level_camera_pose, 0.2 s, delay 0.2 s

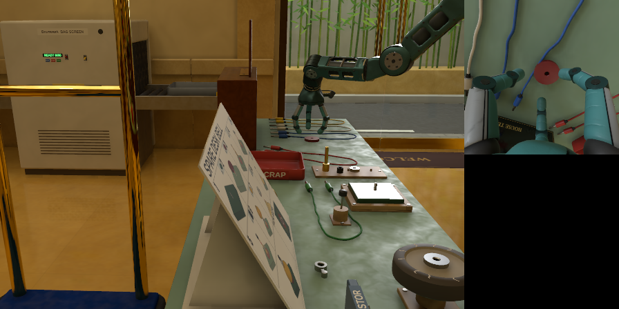R 280 400 1617, -1 100 1, -8 0 -100, 66, tips 0 -41 152, 36 21 152, -36 21 153. Base. Camera 1323, 0 29 96, 100 0 0
R570600654499600501492500400066t500500500i500500500m500500500 B500500500

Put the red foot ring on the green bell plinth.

R570600654500600500493500400066m500500499
